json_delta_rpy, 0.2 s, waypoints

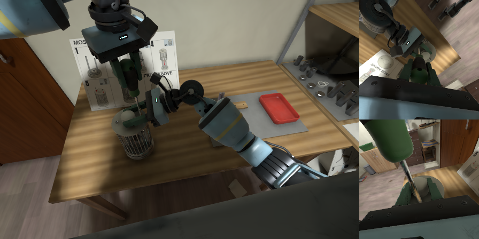R 512 75 946, 1 95 -31, 100 -2 -1, 40. L 512 34 1088, 0 0 -100, -49 87 0, 33. Base. Head -12 52. Camera 171 -16 1338, 60 -13 -79, -21 -98 0

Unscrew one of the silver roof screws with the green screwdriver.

{"right": {"position": {"x": -0.4, "y": 0.1, "z": 0.2}, "rotation": {"roll": 0.0, "pitch": -0.1, "yaw": 0.1}, "grip": 0.01}, "left": {"position": {"x": -1.8, "y": 1.5, "z": -5.0}, "rotation": {"roll": -0.4, "pitch": 0.2, "yaw": 27.5}, "grip": 0.00}, "base": {"forward": -0.1, "left": 0.0, "turn_left": 0.0}}
